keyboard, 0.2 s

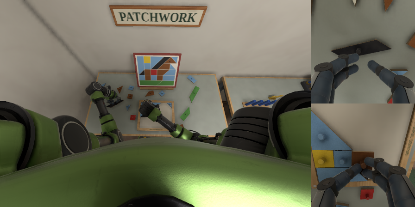R -57 805 234, 1 99 -12, 14 -12 -98, 2, tips 0 -11 145, 12 11 148, -12 5 145. L -343 808 331, -11 99 -3, 97 11 21, 16, tips 0 17 145, 12 -16 146, -12 -15 146. Base. Head -2 69. Camera 1674, 0 93 36, 100 0 0

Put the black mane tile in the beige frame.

R> a2 f10 s1 x2 L> a5 f6 w1 q1 x1
